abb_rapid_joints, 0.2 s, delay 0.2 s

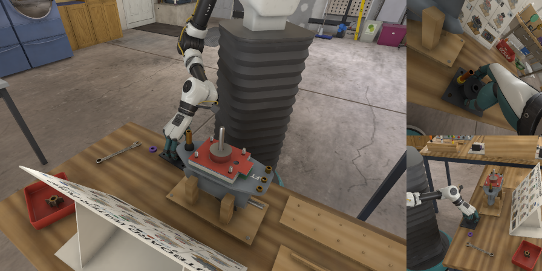R joints -25 19 102 -17 -59 69, 281 -404 26, 0 0 -100, 63 -78 0, 54, tips 15 12 125, 24 80 125, 6 81 125, -10 41 58, -22 41 53. Torso joints 450. Base. Camera 891 -458 562, -77 18 -61, 21 98 1
MoveAbsJ [-25.1,19.4,102.2,-17.4,-58.7,69.0], vmax, fine, tool0;
g_MoveTo 54.2;
Set_thumb [15.1,11.6,124.5];
Set_index [23.6,80.5,125.4];
Set_middle [6.2,81.1,124.9];
Set_ring [-9.9,40.8,57.8];
Set_little [-21.7,40.6,52.8];
Set_torso [449.6];
Set_base [0.0,0.0,0.0];

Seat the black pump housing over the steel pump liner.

MoveAbsJ [-26.3,21.4,107.3,-15.5,-62.7,68.8], vmax, fine, tool0;
g_MoveTo 39.4;
Set_thumb [18.0,48.1,115.4];
Set_index [21.6,61.0,121.6];
Set_middle [6.0,62.5,120.0];
Set_ring [-9.9,41.8,55.8];
Set_little [-21.7,41.6,50.8];
